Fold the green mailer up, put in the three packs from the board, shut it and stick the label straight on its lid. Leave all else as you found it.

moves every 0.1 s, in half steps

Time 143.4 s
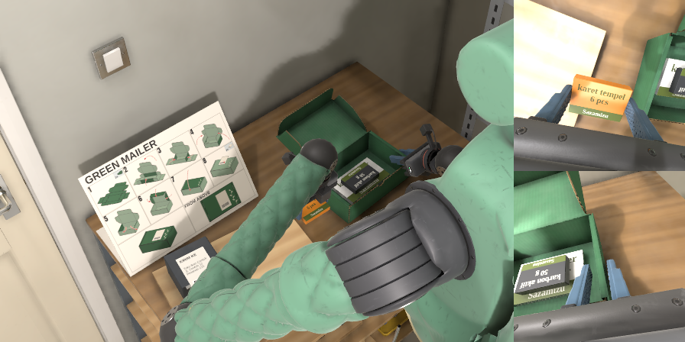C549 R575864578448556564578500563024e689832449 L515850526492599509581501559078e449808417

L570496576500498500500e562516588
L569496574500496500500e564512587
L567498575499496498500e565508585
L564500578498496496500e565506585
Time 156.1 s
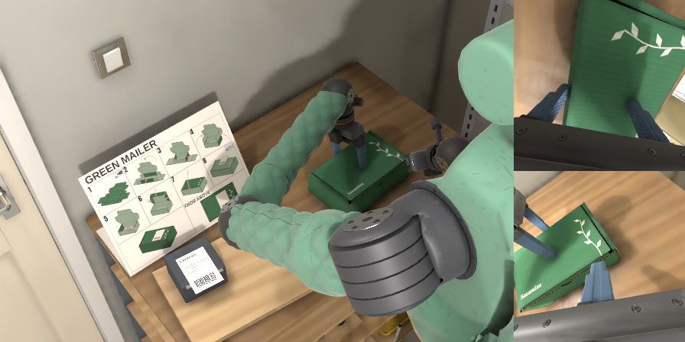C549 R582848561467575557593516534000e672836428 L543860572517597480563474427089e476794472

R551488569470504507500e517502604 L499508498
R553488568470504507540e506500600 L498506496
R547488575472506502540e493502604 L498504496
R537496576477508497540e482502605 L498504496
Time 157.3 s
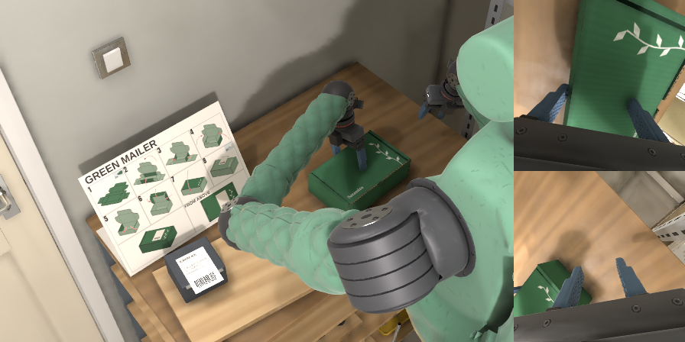C549 R601847599476593528597521513050e669834476 L543862572517597480563474427089e476795471

hold
L499500498
R497498497
R495498498
hold
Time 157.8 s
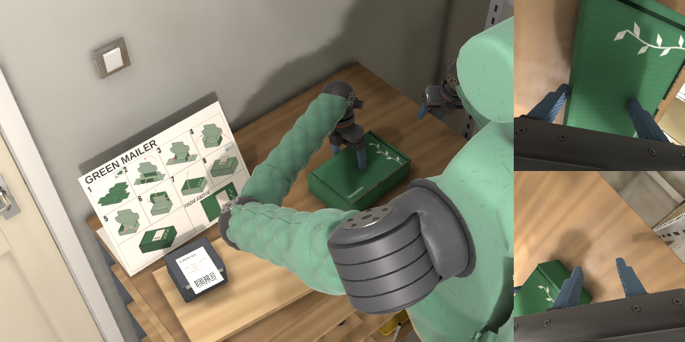C549 R600847599476593529597521513050e668834476 L543862572517597480563474427090e476795471

hold
hold
L494472505
L484442509
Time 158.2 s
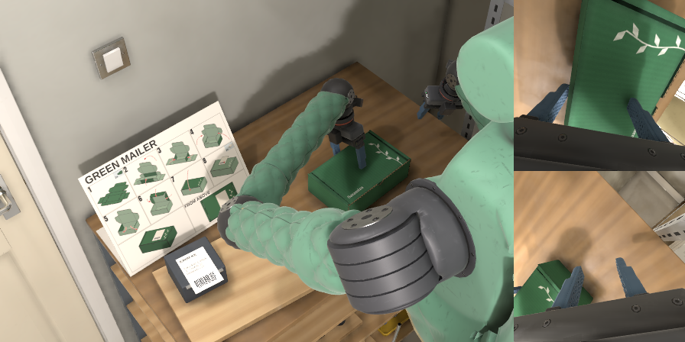C549 R600848599476593529597521513050e668835476 L542859573516597480563474427089e475794471

L469418494
L456416465503500501460
L448432438506500504460
L449456418511502506460
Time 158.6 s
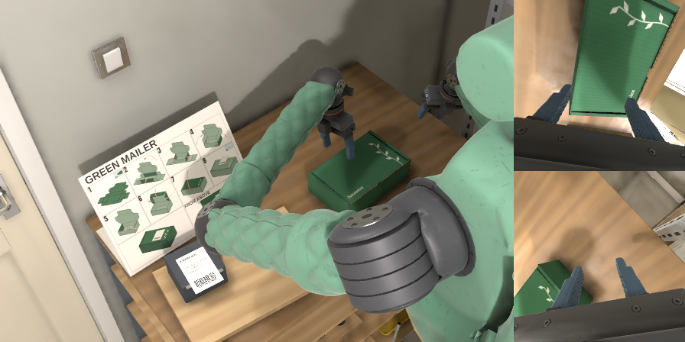C549 R600847599476593529597521513050e668835476 L533844565514598484564479426070e464791466

L449470407513502509460e422496426
L450476406514502511477
L449476407516502510500
L449478407516502510500
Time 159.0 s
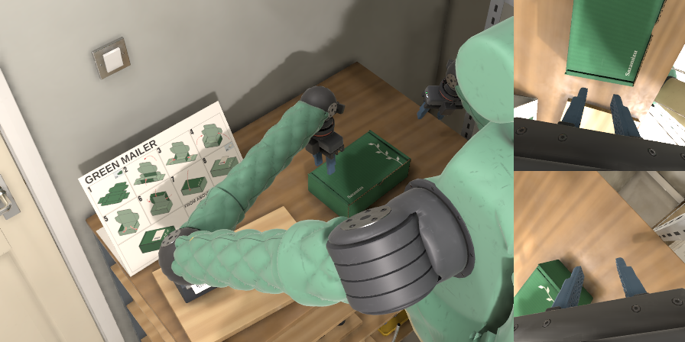C549 R600847599476593529597521513050e669834476 L522839546507600496564492423036e447790448

L445482409518502511500
L443490409522504514500
L440496411524504518500
L438498412524504520500
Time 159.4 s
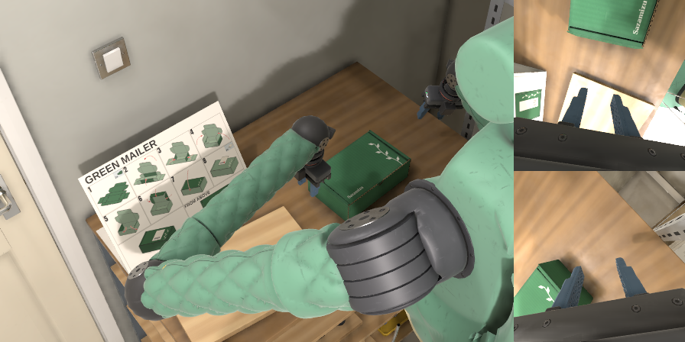C549 R600847599476593529597521513050e669834476 L510837527495599512561512422036e433787427

L437498410527502521500
L436498413526502519500
L438500412526504519500
L436498413527504521500
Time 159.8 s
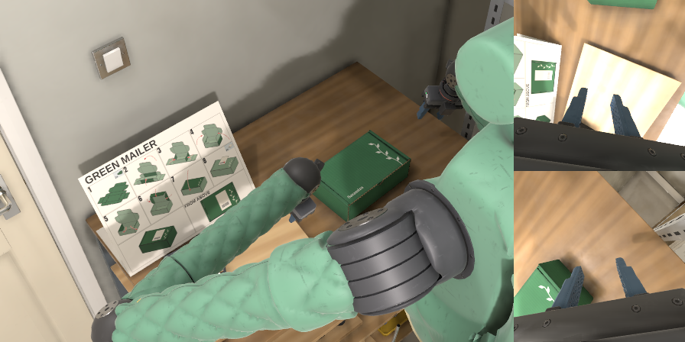C549 R600847599476593529597521513050e668834476 L496837509482593532556536426036e422782403

L438498412529504520500
L438500412528502518500e468452378
L439498414526502519500e474446385
L439498416527502521500
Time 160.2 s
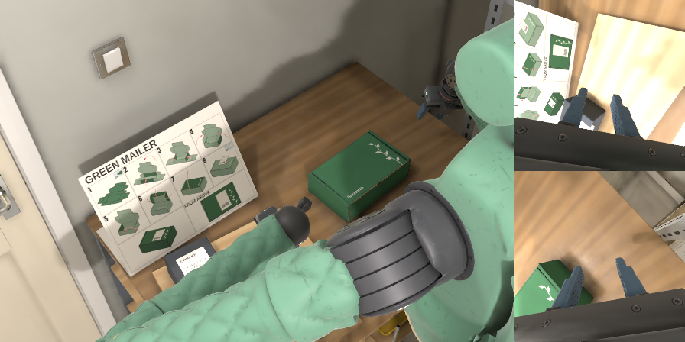C549 R600847599476593529597521513050e668834476 L482837491471582550548558434036e415772376

L437494421528504522500
L436492428528504522500
L435488435531502523500
L434486438531502523500
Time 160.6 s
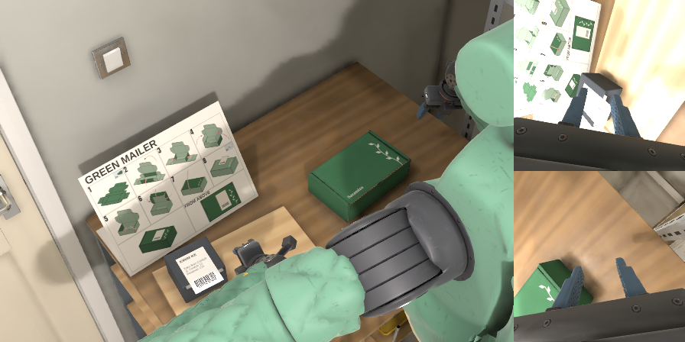C549 R600847599476593529597521513050e668834476 L468836476460563567536577448036e413759353

L433486440531502523500
L434492442531502525500e500448443
L447526452531500523500
L461554463527500521500
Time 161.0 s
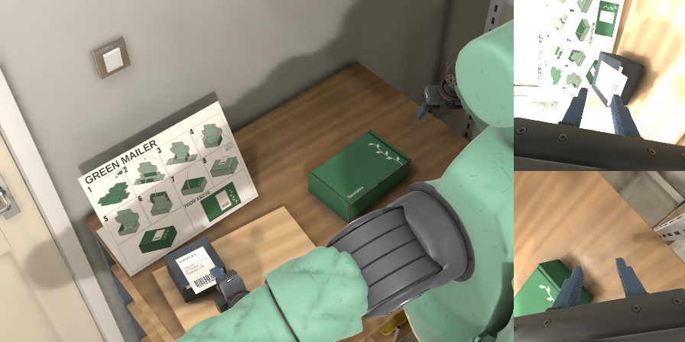C549 R600847599476593529597521513050e668834477 L455839465453540578522592466036e413749340

L481542478515502513500
L494514492505500506500
R504498498
hold
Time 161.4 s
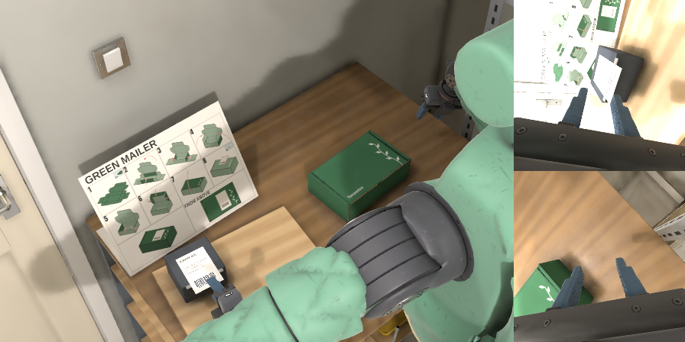C549 R600847599476593529597521513050e668834477 L453843464451534580518594471036e414753339

hold
L502498499
hold
L503500501
hold
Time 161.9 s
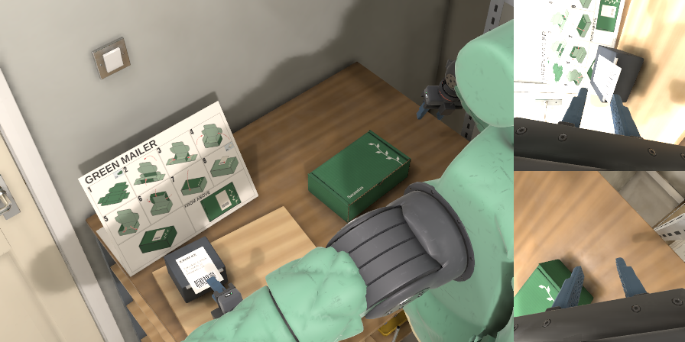C549 R600847599476593529597521513050e668834476 L453843464451534580518594470036e414753339

hold
hold
L494522516503502501500
L484544532
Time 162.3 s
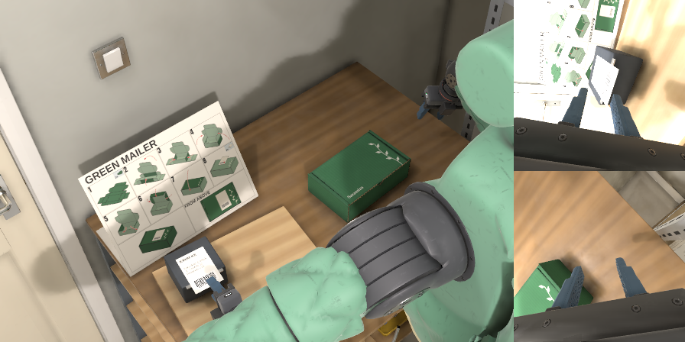C549 R600847599476593529597521513050e668834476 L452847466452533581517594471036e415754340

L484536532500502500500
L487516526
L487502524
L487498524500500500494
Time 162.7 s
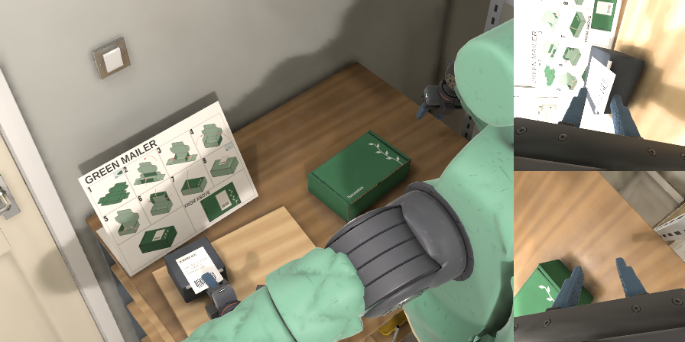C549 R600847599476593529597521513050e668834476 L448850472452534581517594471036e415759343

L493494514
L500492504500500500481
L504498498
L506504495
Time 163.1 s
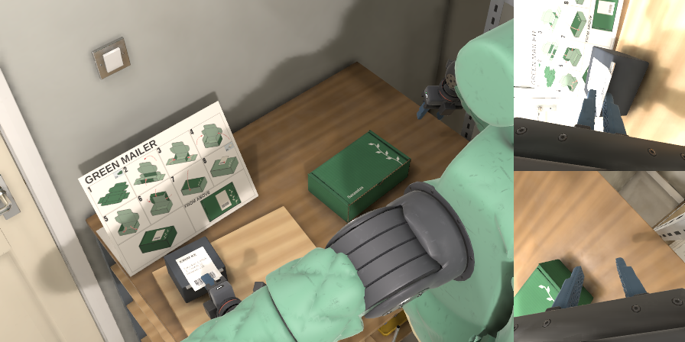C549 R600847599476593529597521513050e668834476 L447851473452534581517594471012e415759344

hold
hold
L502496499500500500488
hold
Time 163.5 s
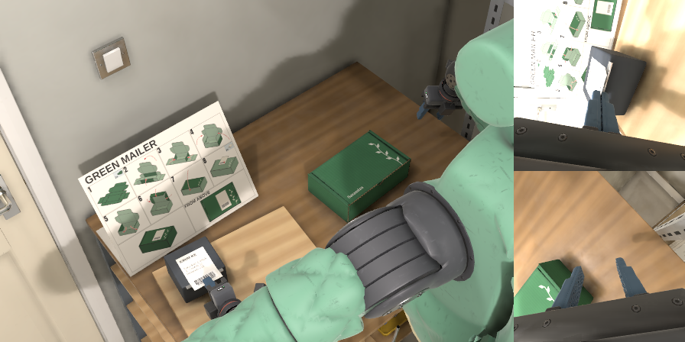C549 R600847599476593529597521513050e668834476 L448851473452534581517594471000e416760344

hold
hold
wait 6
L504494498
hold
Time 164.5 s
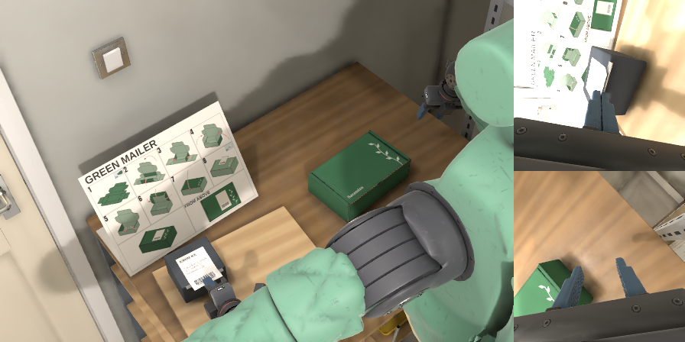C549 R600847599476593529597521513050e668834476 L448851473453534581517594471000e415759344

hold
hold
R505498502 L505486496e494492505
R508500503 L506470493
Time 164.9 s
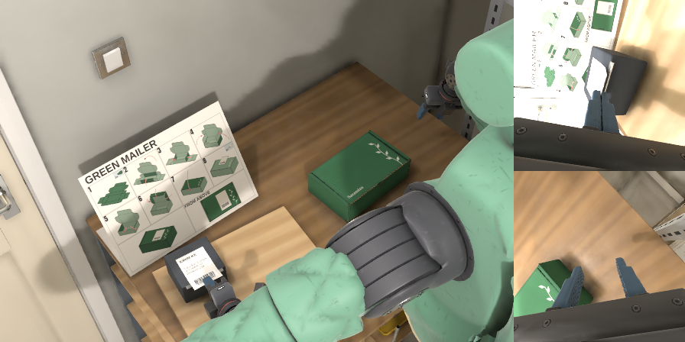C549 R600847599476593529597521513050e668834477 L448850473452534581517594471000e415759344

L509438487
L515414489497498499500
L535416510497496497500
L557434538496496495500
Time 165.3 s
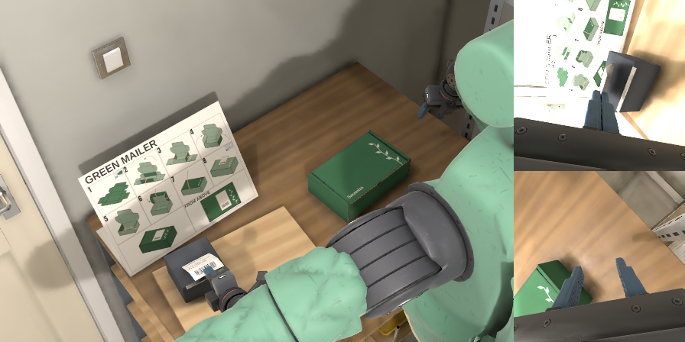C549 R600847599476593529597521513050e669834477 L451835472452536580519593469000e413752342

L567448555494496496500e501544550
R498498501500496500460 L569452559494496496500e502552563
R483498497498484501460 L574452561493496494500
R467496491497472499460 L573458559493496494500
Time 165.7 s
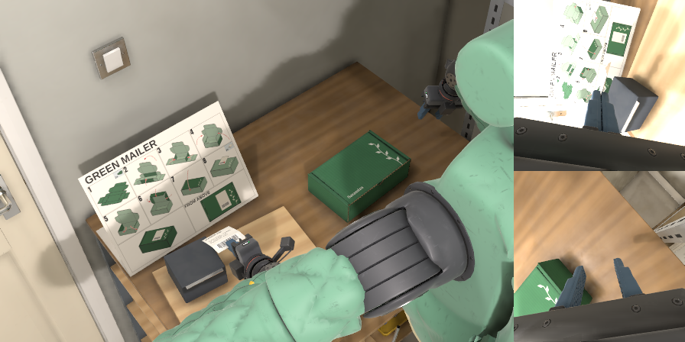C549 R599848599475593527596521518033e669834478 L466825484451542576523591466000e414762353

R460494490497464497467 L575474563496496495500
R457494489494462496500 L579492567497496497500e530588599
R458496490494462496500 L579502572495496498500
R456496491495464498500 L576502571495496498500
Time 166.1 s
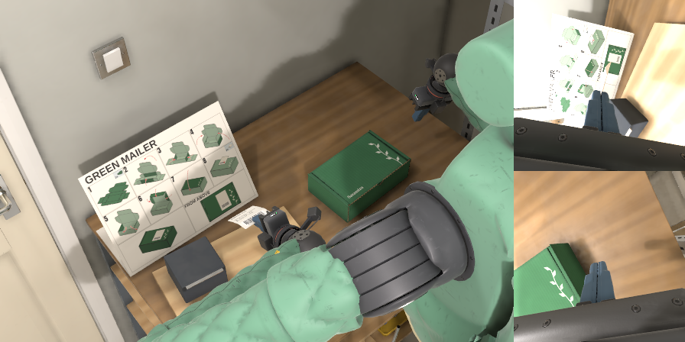C549 R589847597472594516589519541000e670831486 L481823498450546573527589463000e420779371

R456494491497462497500 L581502571496496495500
R458494490497464497500 L579502567496496495500e552570604
R457494489495464498500 L579502567497496497500e553562606
R456494489494462496500 L578504570495496498500e559558605
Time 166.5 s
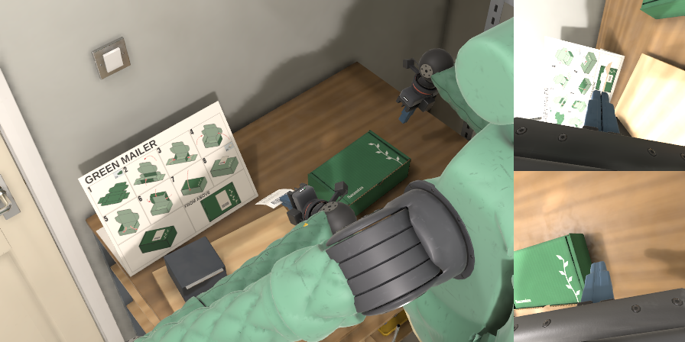C549 R580847596471595506575519563000e669828495 L498824513449550570530587461000e431795393

R456496491494462496500 L575506569494496496500e563554599
R456494489497462497500 L576510571e566548597
R455496488497464497500 L574514570497498497500e566542591
R458494490497468497500 L573514568497496497500e569536589
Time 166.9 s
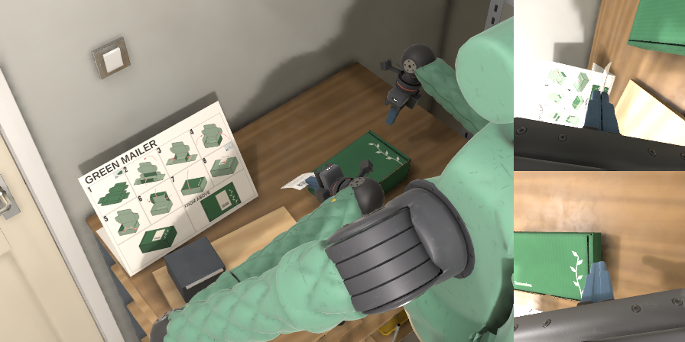C549 R570847594474596495556520581000e666825504 L514827528448553567533585458000e445806412

R473494493497478497500 L573514568496496495500e573532588
L570516567e572528581
L574514570497498497500e577524581
L573514568497496497500e578518579
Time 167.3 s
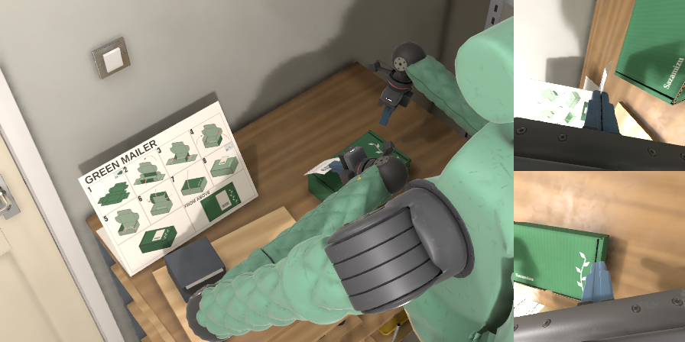C549 R567846594476597491548520586000e664823508 L530831544448556564536583457000e461813430

L573514568497496497500e579514576
L572516566497498497500e577512573
L574516565e575506569
L571514560
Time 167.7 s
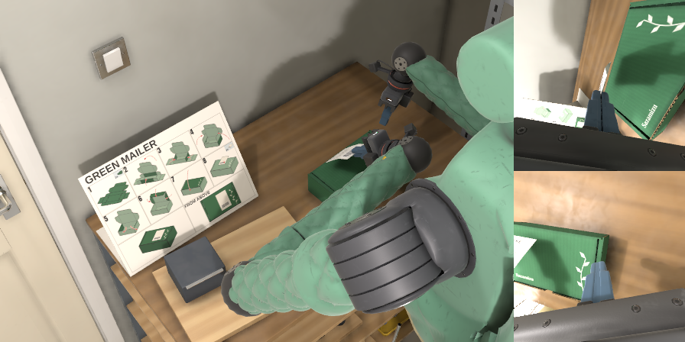C549 R567846594476597491548520585000e663823508 L546834559447558561538581456000e478815445

L544508535
hold
hold
hold
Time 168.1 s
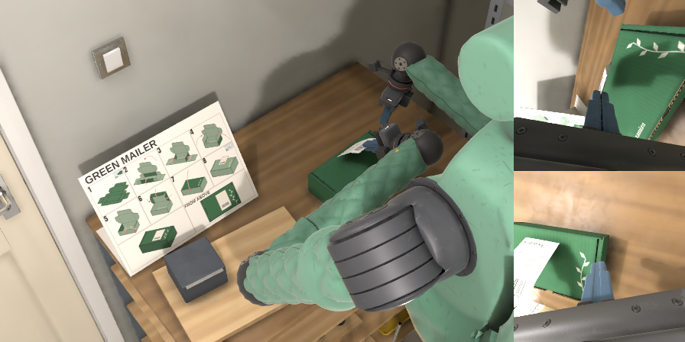C549 R567846594475596491548520585000e663823508 L551836563447558561538581456000e484815449

hold
hold
hold
R502496499 L499498498
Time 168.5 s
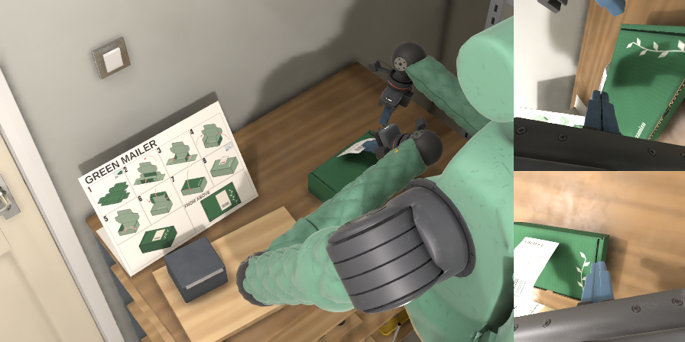C549 R567846594475596491548520585000e663823508 L551836563447558562538581455000e484815449

hold
hold
L498496496
hold
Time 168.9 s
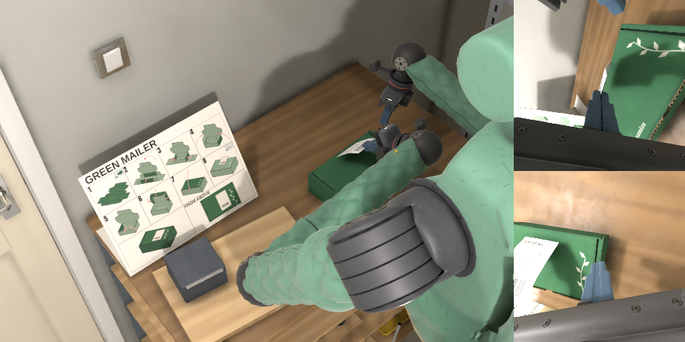C549 R567846594475597491548520585000e663823508 L551836563447558562538581455000e484815449

R490500492499498503500 L497500497
R474502481494494507500 L492508497
R463506473493492508500 L492514497
R463506471493492508500 L494518496
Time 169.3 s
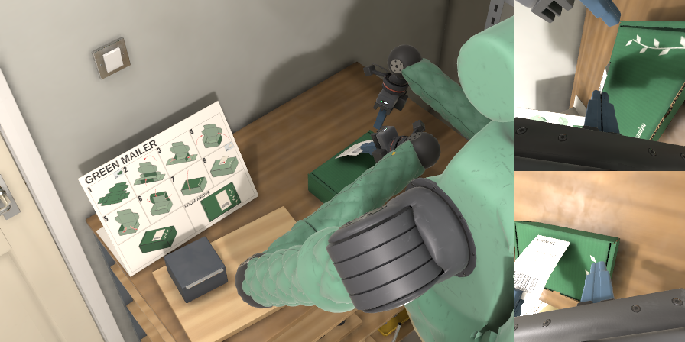C549 R562848590472595486543526586000e661824507 L550838563447558562538581456000e483816448

R465506472493492508500 L501520493
R466504474493490508500 L508522488
R466504474492490510500 L515524484
R466506474492492510500e465508496 L514526483
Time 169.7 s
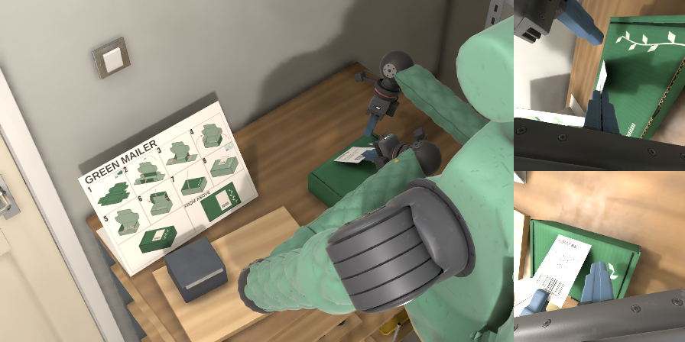C549 R554849585467592478535534587000e657825506 L552844561447558562538581455000e485817446

R460510465490490511500e463510491 L512526483
R449514451489486514500e458512486 L507528486
R446520445488486517500 L506530489
R451524450488486517500 L505532491
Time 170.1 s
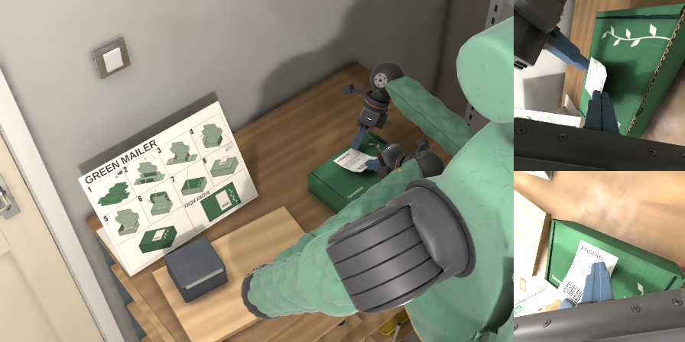C549 R544854576460585467523544587000e650829501 L554851559447558562538581456000e486819444

R465522463492490512500 L504524494e508502503
R485518482496496506500 L503510497e502498505
R498516495 Le501496506
R502512499
